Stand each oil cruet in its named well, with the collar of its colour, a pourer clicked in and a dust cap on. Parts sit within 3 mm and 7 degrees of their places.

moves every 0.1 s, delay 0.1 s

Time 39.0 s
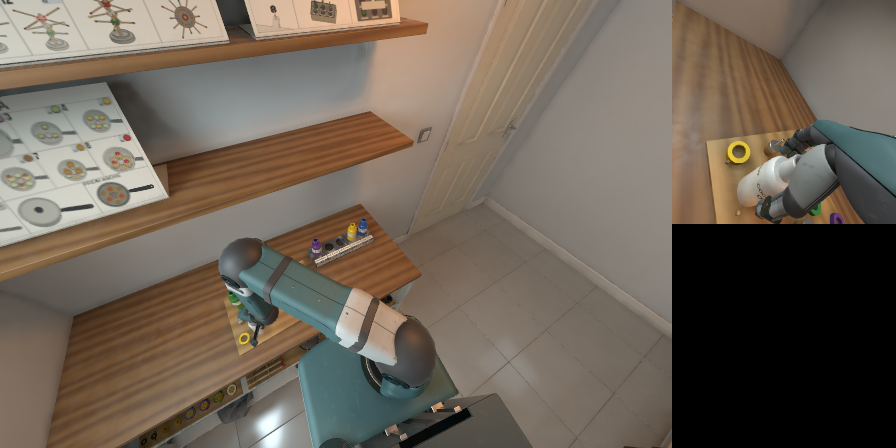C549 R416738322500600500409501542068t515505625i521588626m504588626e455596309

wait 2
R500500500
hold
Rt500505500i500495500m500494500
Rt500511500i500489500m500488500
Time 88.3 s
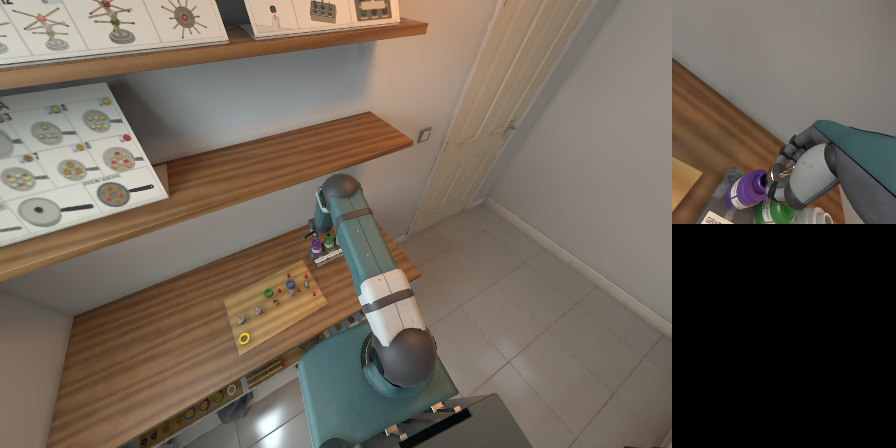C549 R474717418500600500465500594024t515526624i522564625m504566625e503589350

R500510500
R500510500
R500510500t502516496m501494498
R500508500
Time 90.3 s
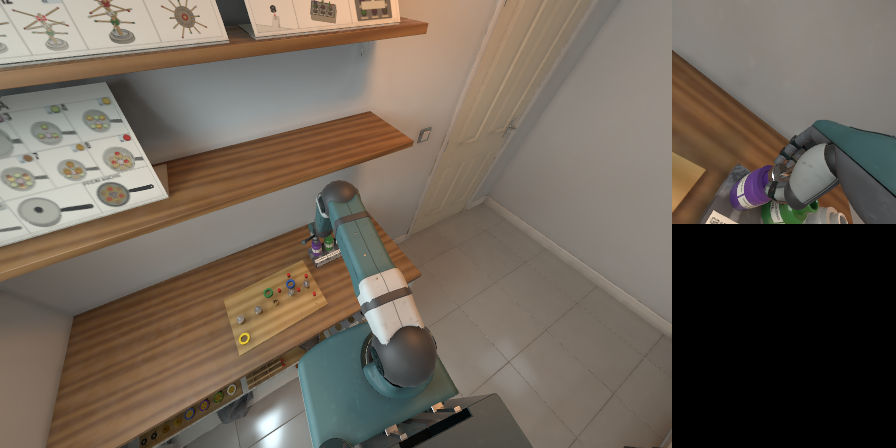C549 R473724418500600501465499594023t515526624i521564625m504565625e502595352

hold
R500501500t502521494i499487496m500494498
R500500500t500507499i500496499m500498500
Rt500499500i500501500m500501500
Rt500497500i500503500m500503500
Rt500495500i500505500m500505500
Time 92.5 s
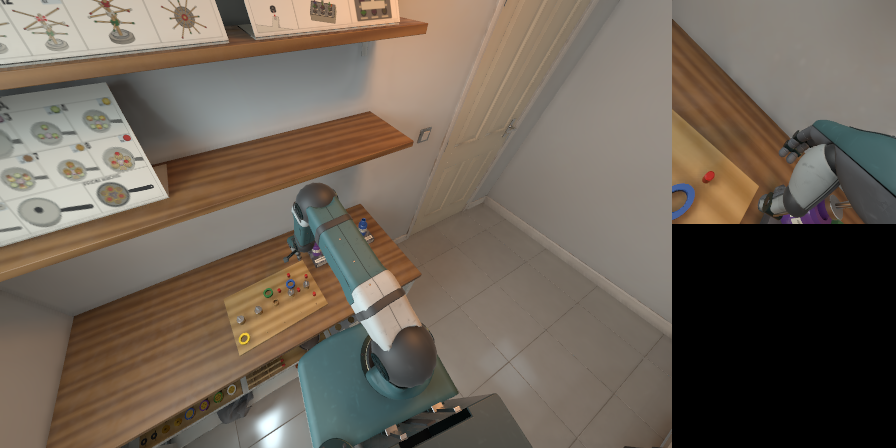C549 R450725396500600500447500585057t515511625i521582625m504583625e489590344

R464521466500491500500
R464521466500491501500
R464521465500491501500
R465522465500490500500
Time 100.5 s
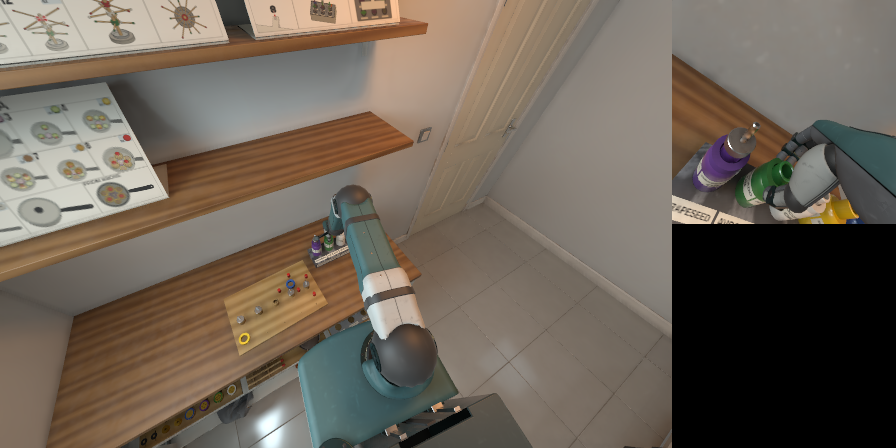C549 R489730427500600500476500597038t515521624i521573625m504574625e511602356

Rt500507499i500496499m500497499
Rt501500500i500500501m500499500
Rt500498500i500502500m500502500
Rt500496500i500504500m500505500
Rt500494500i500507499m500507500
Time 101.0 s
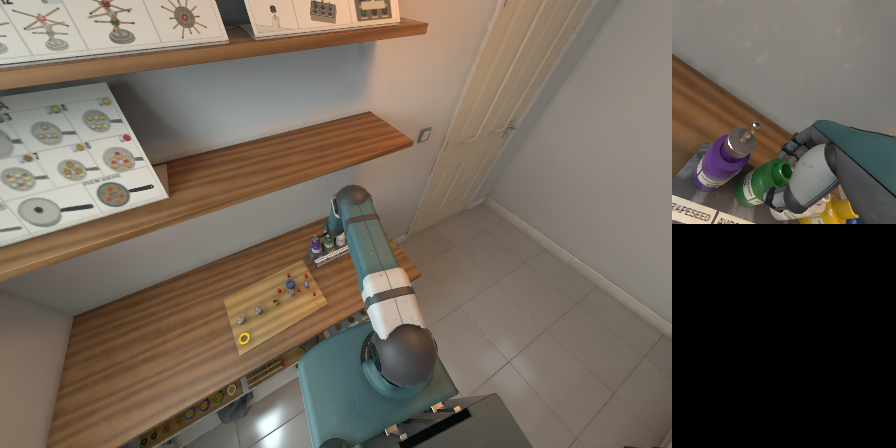C549 R490730427500600500476500597041t515518624i522574626m504575625e511602356

Rm500505500
Ri500503500m500502500
R500498500t500497500i500503500m500502500
R500492500
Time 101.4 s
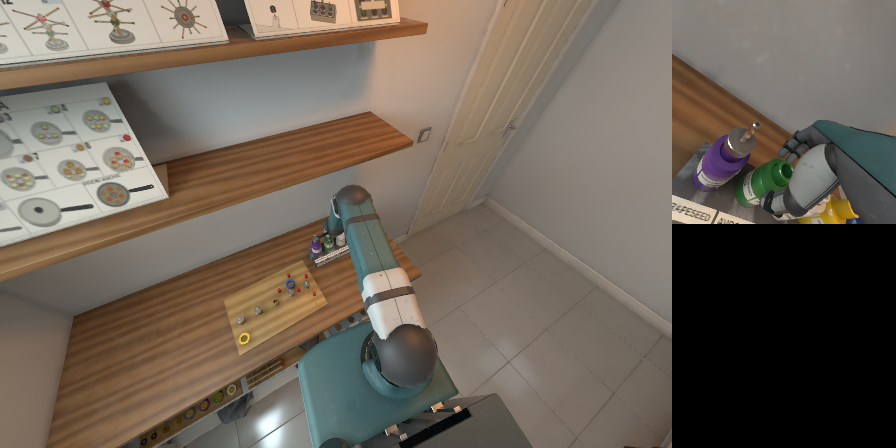C549 R490730427500600500476500597053t515513624i522581625m504581625e511602356

R500483499
R496472498
R490466495499498500500
R477474488499495500500
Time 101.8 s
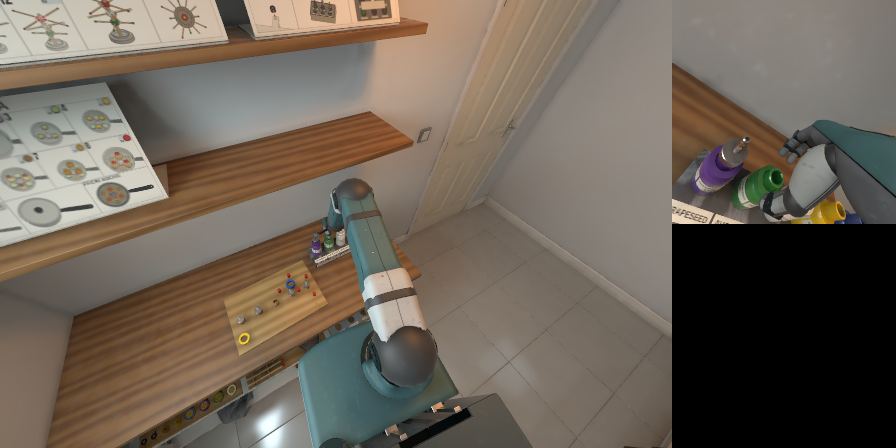C549 R488721426500600500476500597056t515511624i522582625m504582625e510596355

R465487481500493500500
R456502477500491500500
R453511475500491500500
R453516474500491500500
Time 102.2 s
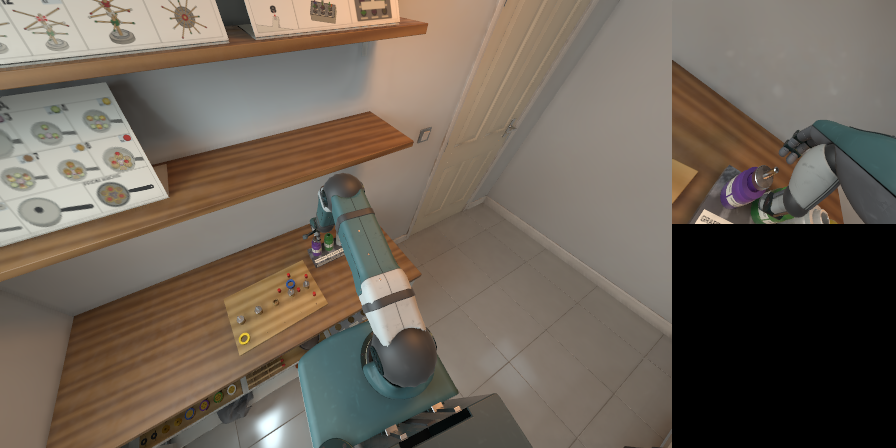C549 R473718418500600500465500594056t515511624i522583625m504582625e504589351

R454517473500490500500
R455517471500490500500
R457517467500491500500
R461517464500491500500
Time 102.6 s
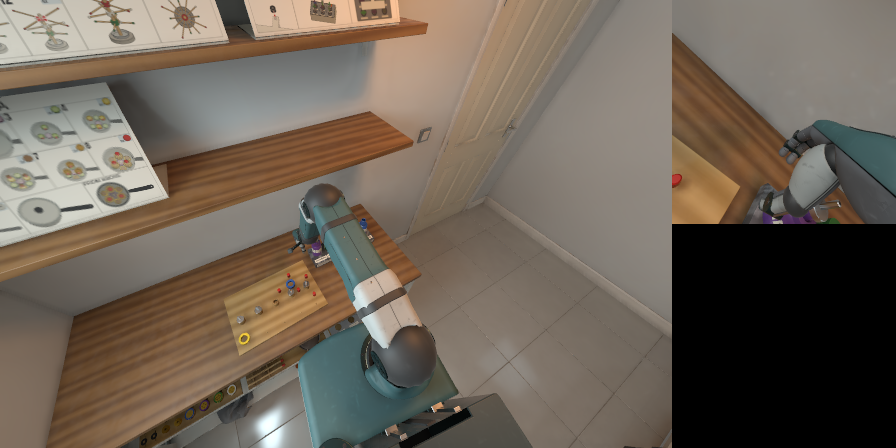C549 R455725406500600500452500588056t515511624i522583625m504582625e493594347

R465518459500491500500
R470517456500491500500
R474517453500491500500
R477518452500491500500
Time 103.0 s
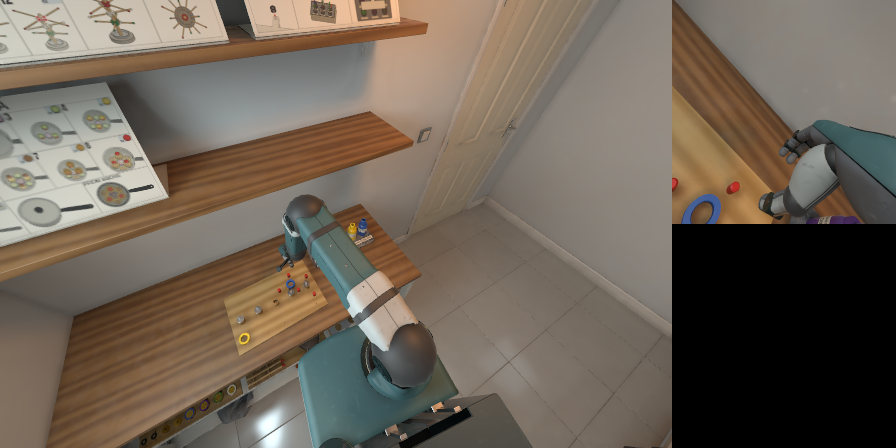C549 R441732389500600500440500580056t515511624i522583625m504582625e482598342

R479520452500491500500
R481525456500492500500
R483528462500493500500
R489526476500495500500
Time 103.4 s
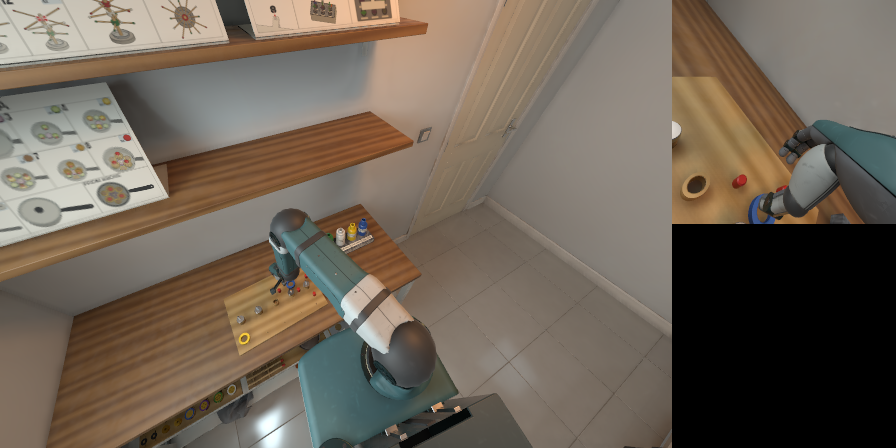C549 R433742370500600500430500572056t515511624i522583625m504582625e473603336

R495520488
R498510496
R499503499
hold
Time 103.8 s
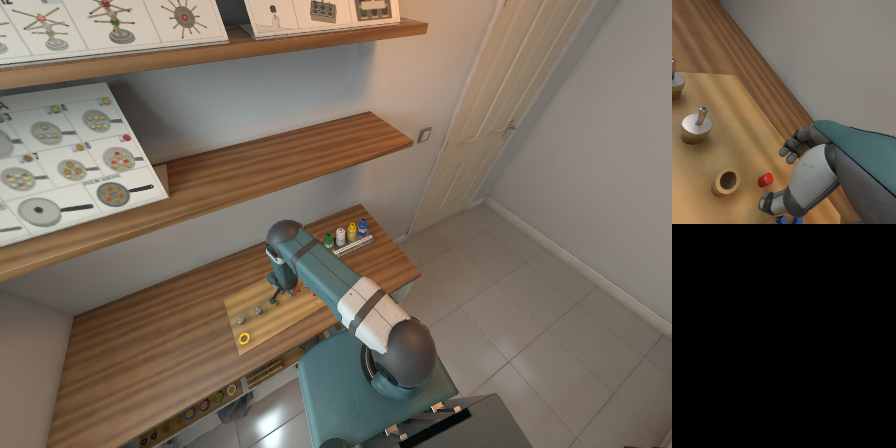C549 R431749366500600500428500570056t515511624i522583625m504582625e469611333

hold
hold
R500504500t500507500i499494500m500494500
R500509499t500513500i499488500m500488500
R500513499i500488500m500488500
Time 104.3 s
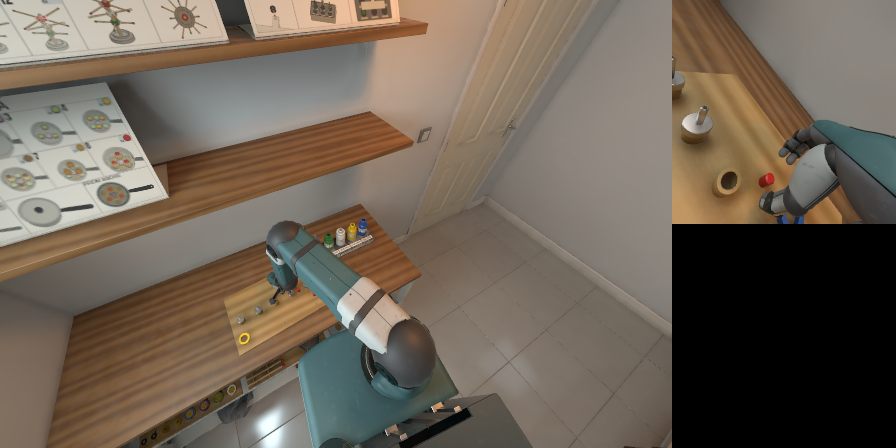C549 R431750366500600500428500570050t515515625i521579625m504579625e469611334

R500516500500500500500t501500500i500499500m500499500
R500513500t501504499i500498500m500499499
R500509500t500503500i500496500m500496500
Ri500496500m500495500
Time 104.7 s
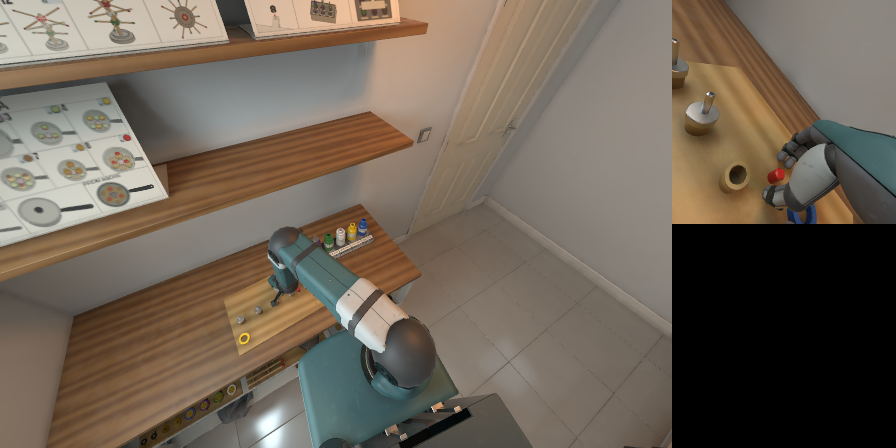C549 R431756365500600500428500570035t516522624i521572625m504572625e469617333

Rt500499500i501500500m501500500
Rt500506499i500497500m500499500
Rt500500499i500501500m501500500
Rt500504500i499497500m500498500
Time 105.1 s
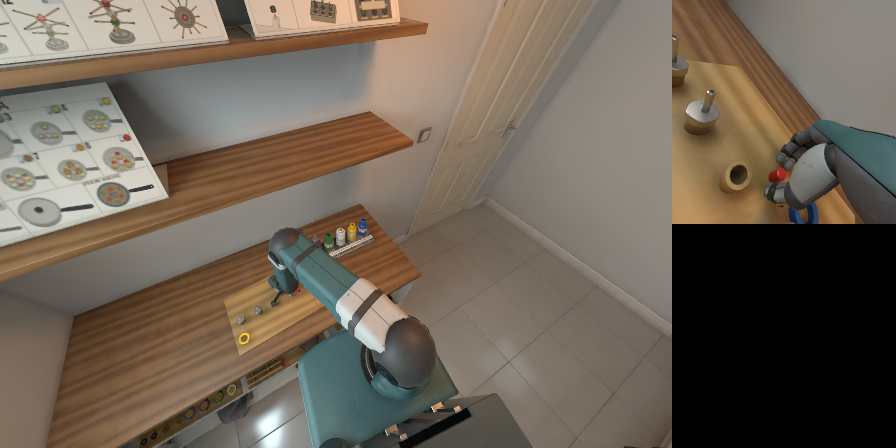C549 R430756366500600500428500570028t515526624i521568625m504569625e469618333

Rt500502501i500496500m500495500
hold
Rt500504500i500495500m500495500
Rt500505500i500495500m500495500
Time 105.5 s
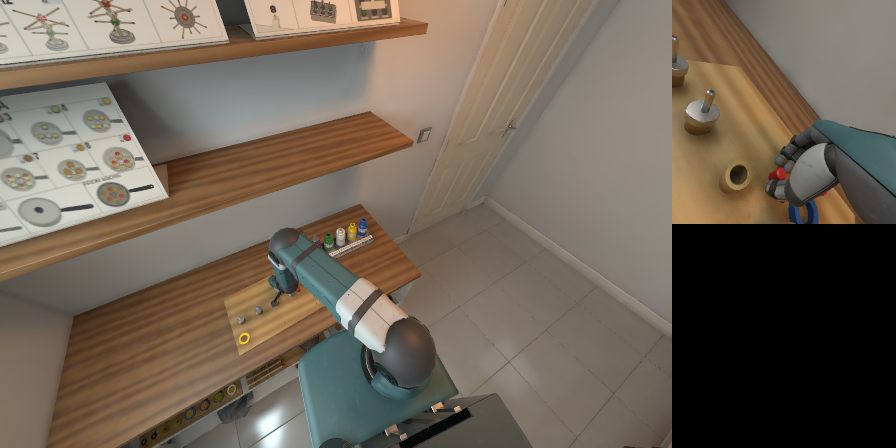C549 R431756366500600500428500570021t515529625i521565625m504564625e469618333

Rt500505500i500495500m500495500
Rt500504500i500495500m500495500
Rt500505500i500495500m500495500
Rt499500500i500495500m500495500
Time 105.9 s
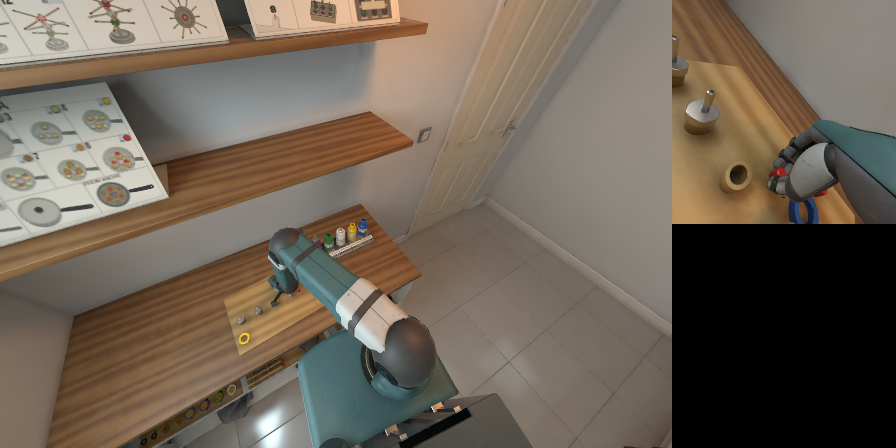C549 R431756366500600500428500570011t516533625i521559626m504559625e469618333

Rt500503499i500498499m500499499
Rt500508497i500496498m500499498
Rt501514495i499495497m500499498
Ri499494498m500497499
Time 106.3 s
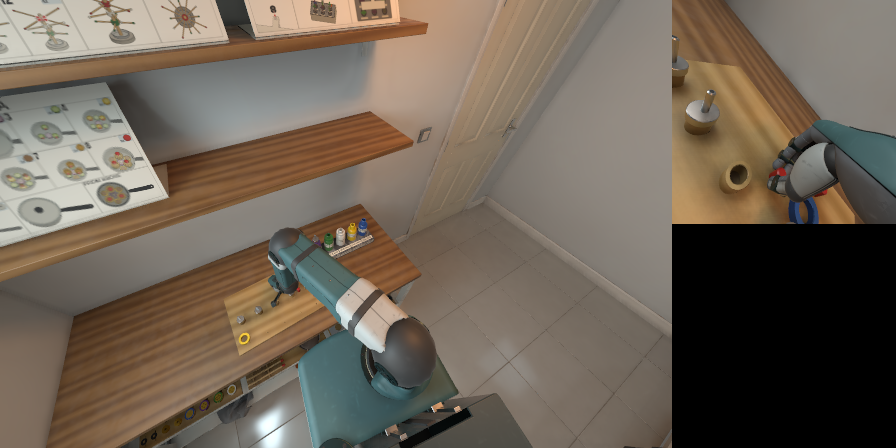C549 R431756366500600500428500570008t515534624i521557625m504558625e469618333

Rt501509497
Rt501506499i500495499
Ri500494498
hold
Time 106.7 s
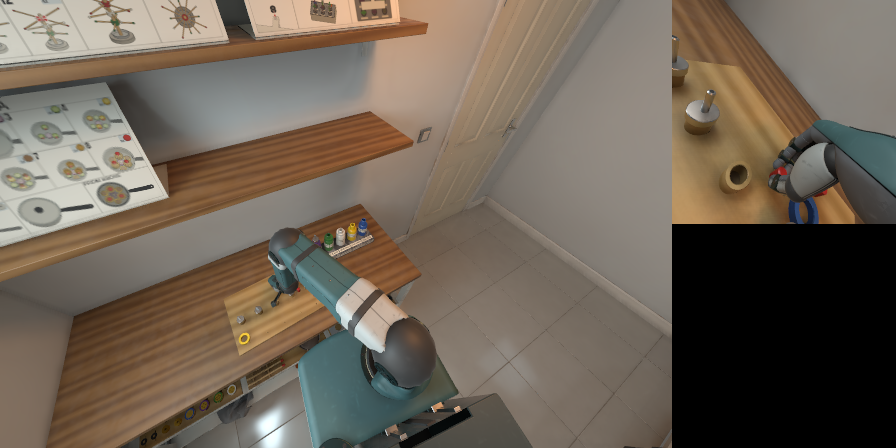C549 R431756366500600500428500570008t516535624i521558626m504558625e469618333

R500499500t500508498
R500493500
R502486501
R507477508500503500500
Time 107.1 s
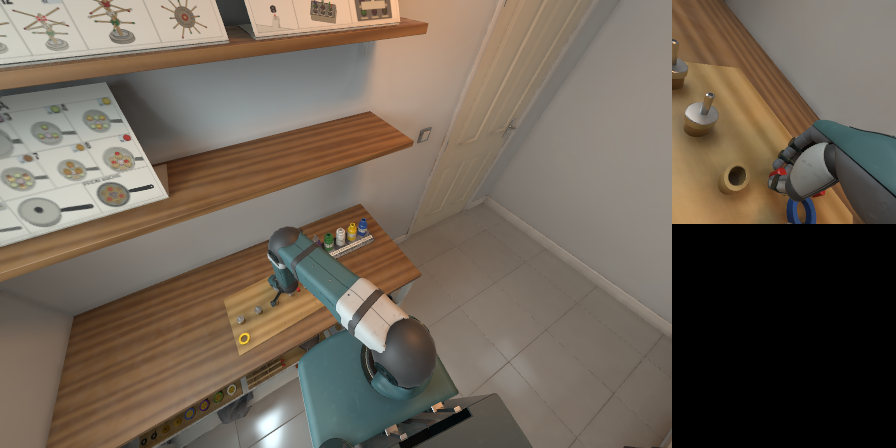C549 R431755365500600500428500570008t515535625i521557625m504558625e469617333

R514470517500505500500
R521467525500507500500
R525468530500508500500
R527469533500508500500t501510497
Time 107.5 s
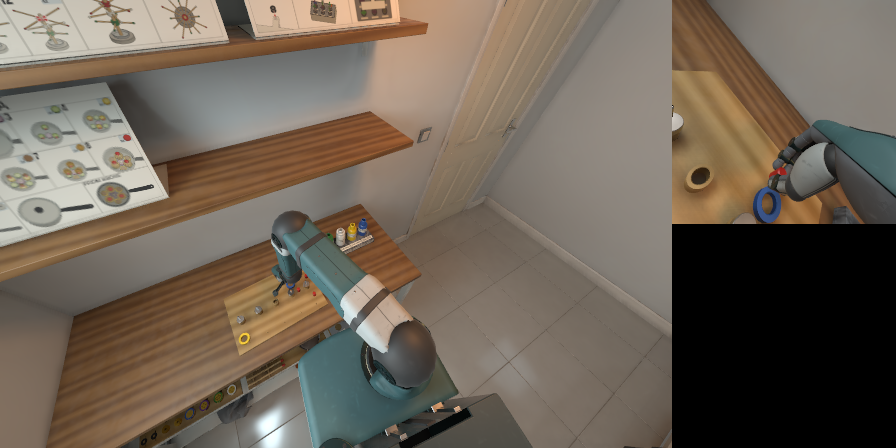C549 R437742373500600500434500575008t515535625i521557625m504558625e473606337

R528469534500509500500t501511496i499494498
R528470534500509500500t501510497i499495498
R528470534500508499500t501508497
R528469534500508499500t501507498i500495498
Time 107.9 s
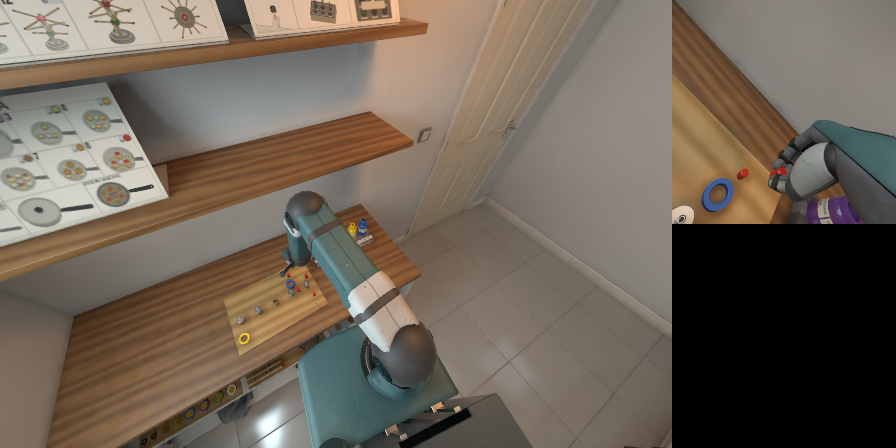C549 R448729387499600500444499583007t515536624i521558625m504558625e483594342

R528469533500508500500
R529470533500508500500
R529470534500508500500
R529470535500508500500
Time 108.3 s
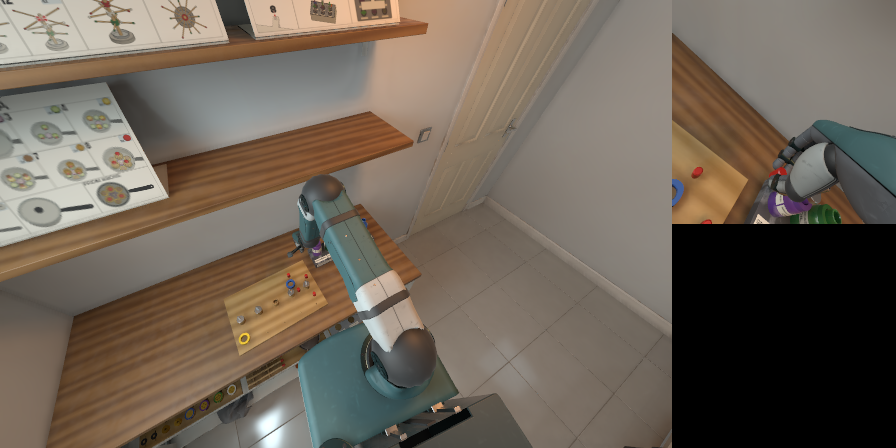C549 R460716401499600500454500589008t516535624i521557625m504558625e493585344

R529473534500507500500
R527480531500506499500
R523489526500505500500
R515500518500504500500
